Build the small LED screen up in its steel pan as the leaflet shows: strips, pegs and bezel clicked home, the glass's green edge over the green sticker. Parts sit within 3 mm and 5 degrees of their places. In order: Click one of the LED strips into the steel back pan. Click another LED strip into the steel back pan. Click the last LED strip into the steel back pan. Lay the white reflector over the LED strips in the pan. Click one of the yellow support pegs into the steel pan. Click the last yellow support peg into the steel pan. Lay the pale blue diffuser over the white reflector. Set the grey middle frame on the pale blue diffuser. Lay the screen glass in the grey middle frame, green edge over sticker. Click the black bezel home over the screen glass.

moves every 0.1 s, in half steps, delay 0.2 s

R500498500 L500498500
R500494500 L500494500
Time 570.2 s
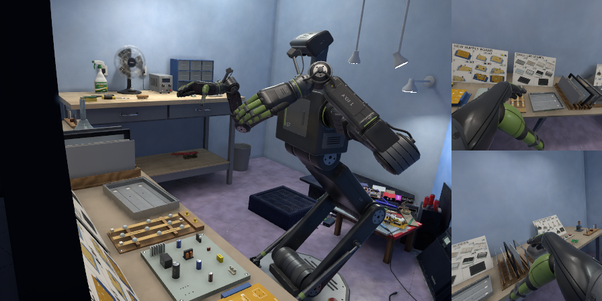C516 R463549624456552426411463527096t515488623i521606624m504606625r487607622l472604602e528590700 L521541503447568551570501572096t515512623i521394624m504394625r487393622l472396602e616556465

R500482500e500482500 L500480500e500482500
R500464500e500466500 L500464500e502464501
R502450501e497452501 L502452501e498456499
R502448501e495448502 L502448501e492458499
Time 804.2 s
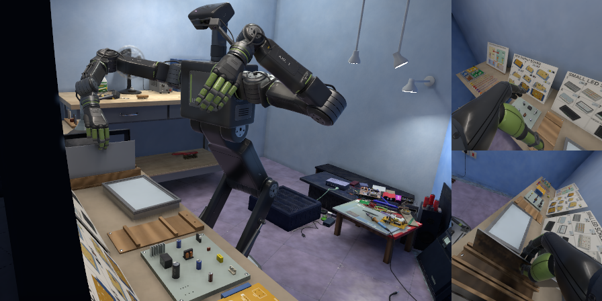C516 R390587549498600502557502418005t515537624i524558625m506557626r490540566l478539559e370515637 L487528468445584500499499600096t515512623i521394624m504394625r487393622l472396602e576533497

Rt500501500i500495500m500499499
Rt501506498i499498499m500497498
Rt502516494i498495497m499493496r500500498l501500498
Rt503525489i497491495m499489494r500500497
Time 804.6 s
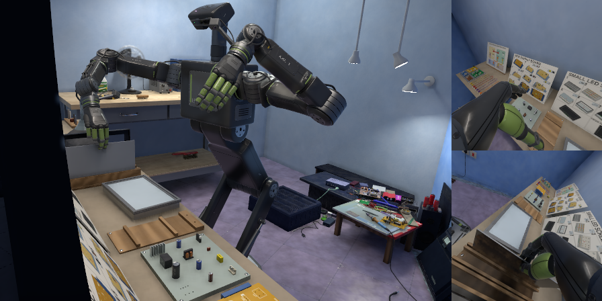C516 R390586549498600501557502418001t515538625i524553626m507553626r490540566l478539559e370515637 L487528468445584500499499600096t515512623i521394624m504394625r487393622l472396602e576533497

Rt503525489i497489495m499488494l501500497
Rr500500497
Rr500500497l501500498
Rl500500498
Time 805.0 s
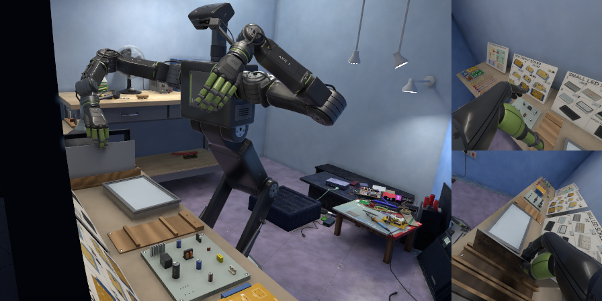C516 R390587549498600502558502418000t515540624i523553625m508553625r490540563l479539557e370515637 L487528468445584500499499600096t515512623i521394624m504394625r487393622l472396602e576533497

Rm497488493r500500497l500500498
hold
R501488503r500501497l500501498
R502474501498500499500
R500452500
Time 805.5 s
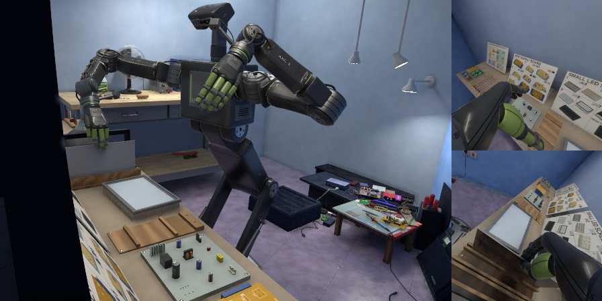C516 R390587549498600501558502418000t515540624i522553625m507553625r490540559l479539554e370515637 L487528468445584500499499600096t515512623i521394624m504394625r487393622l472396602e576533497

R499432502497500497500m499488494r500501499l500501498
R501414503e507470514
R501400503e510460508
R502392501t502524489r499501499l500501500e510460506
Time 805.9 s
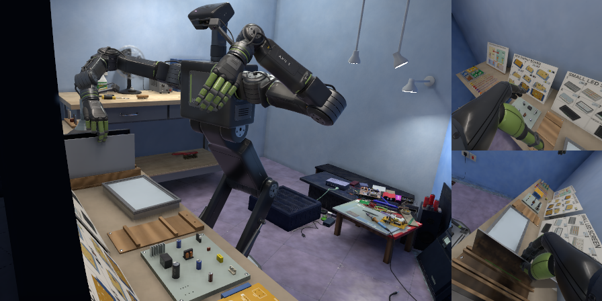C516 R390578548499600500558500418000t515540624i522553625m507553625r490541557l478541552e370513640 L487528468445584500499499600096t515512623i521394624m504394625r487393622l472396602e576533497

R500392500e510464502
R503392499502504501500e512462498
R508392497502508501500e513458495
R520412493502516501500e516458493
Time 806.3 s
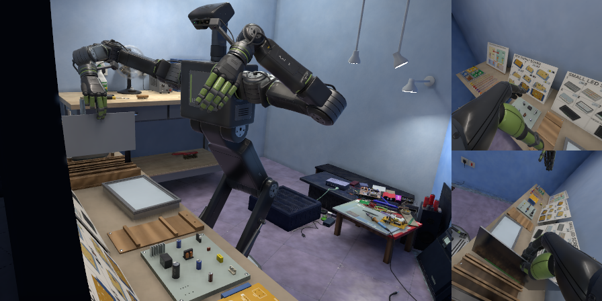C516 R390556548500600500558500418000t516540624i522553625m508552625r490542556l478542551e372505642 L487528468445584500499499600096t515512623i521394624m504394625r487393622l472396602e576532497

R534442486503526499500e516458492
R542474482503534499500i499490496m497487493r500501499e517460490
R542490481503536499500e518460488
R542500481504538500500
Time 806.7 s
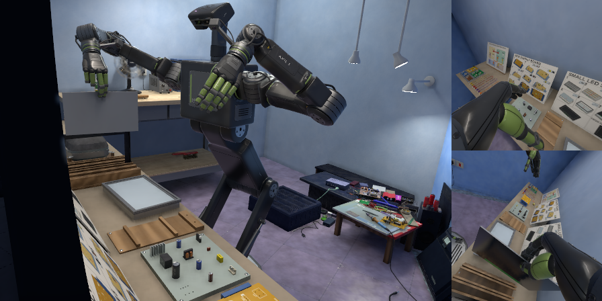C516 R393539547500600501550501413000t516540624i522553625m508552625r490542556l478542551e375496640 L487528468445584500499499600096t515512623i521394624m504394625r487393622l472396602e576533497

R542500481504538500500
R544500481503538499500
R544500481502536501500
R534500486502528501500e531454476
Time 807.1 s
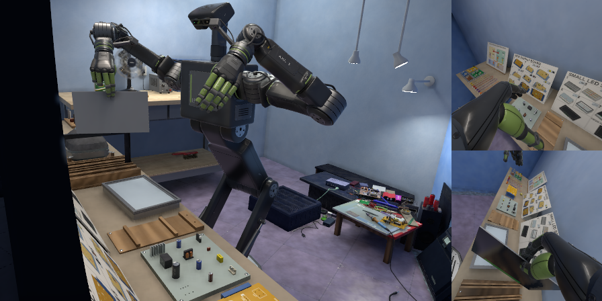C516 R403537542501600504521504402000t516540624i524553625m509552625r490543556l478542551e380487637 L487528468445584500499499600096t515512623i521394624m504394625r487393622l472396602e576532497

R515498495500514500500
hold
R498498506
hold
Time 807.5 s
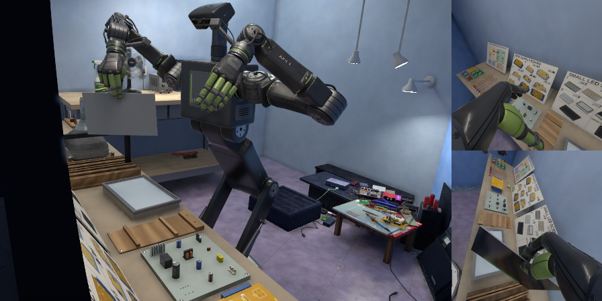C516 R411538538502600505502505400000t516540624i524553625m509552625r490543556l478542551e385479633 L488528468445584500499499600096t515512623i521394624m504394625r487393622l472396602e576532497

hold
hold
R503496503
R503496503
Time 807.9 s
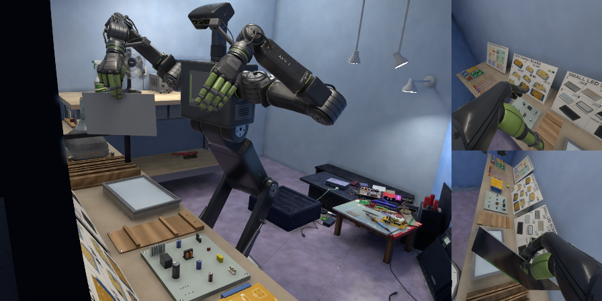C516 R410538539502600505502505400000t516540624i524553625m509552625r490543556l478542551e385479633 L487528468445584500499499600096t515512623i521394624m504394625r487393622l472396602e576532497

hold
Ri498491496m496486492
hold
R502500501503504499500
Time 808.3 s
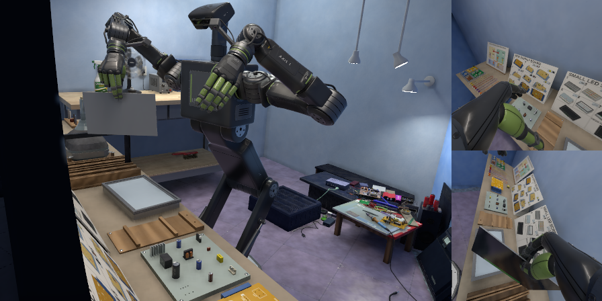C516 R411538539502600505502505400000t516540624i524553625m509552625r490543556l478542551e385479633 L487528468445584500499499600096t515512623i521394624m504394625r487393622l472396602e576532497

R516518493505514498500m498487493
R530540484505526498500e521478454
R537550478507532499500m499488493e524480441
R538550476507534499500m501490494e532478433
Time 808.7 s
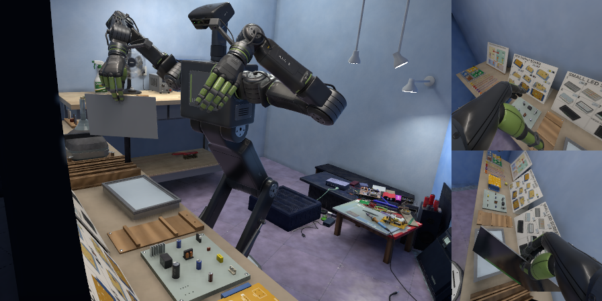C516 R413541537504600507495507400000t515540624i524554625m505552625r490543556l478542551e387477631 L487528468445584500499499600096t515512623i521394624m504394625r487393622l472396602e576532497

R538550476507534499500
R537548478505534498500t501524489m497487493
R536550480505536498500
R536550480507534499500
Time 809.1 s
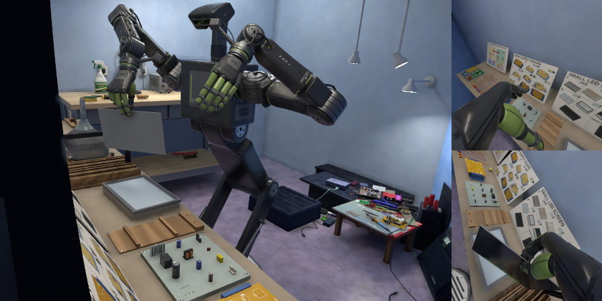C516 R421552532507599512471513405000t516541624i524554625m508553625r490543556l478542551e394472617 L487528468445584500499499600096t515512623i521394624m504394625r487393622l472396602e576532497

R535550478507534499500e534512421
R535550478507534499500e516532424
R535550478507534499500e506546427
R536548480505532498500e504554431
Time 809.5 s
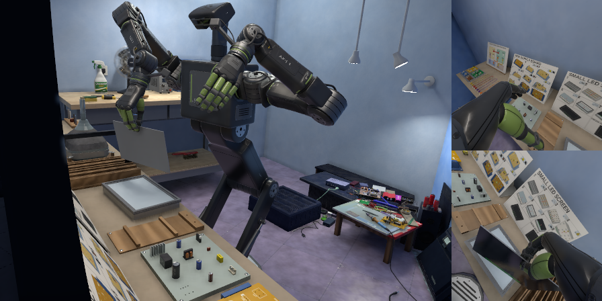C516 R430564527512598514448518417000t516541624i524554625m509552625r490543556l478542551e403472600 L488528468445584500499499600096t515512623i521394624m504394625r487393622l472396602e576532497

R530540484505528498500e502550442
R524530488505522498500i498491497m496486492e503544456
R513516495503512499500e502526475
hold
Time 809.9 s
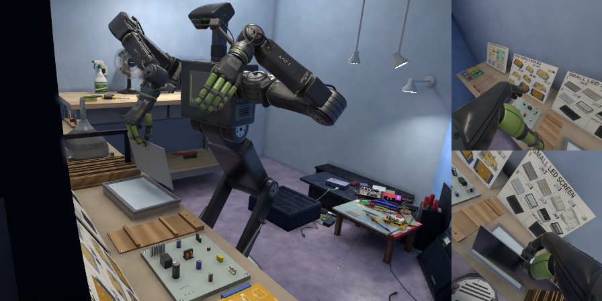C516 R437574522517597516431523432000t516541624i524554625m509552625r490543556l478542551e404482586 L487528468445584500499499600096t515512623i521394624m504394625r487393622l472396602e576532497

R501496503498500499500
hold
hold
hold
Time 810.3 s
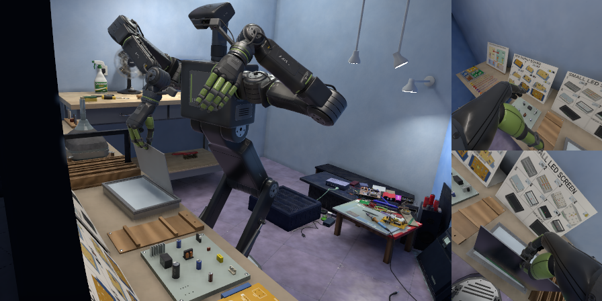C516 R438576522518597516429524434000t516541624i524554625m508552625r490543556l478542551e404485583 L487528468445584500499499600096t515512623i521394624m504394625r487393622l472396602e576532497

hold
R498496504
R497496503
hold
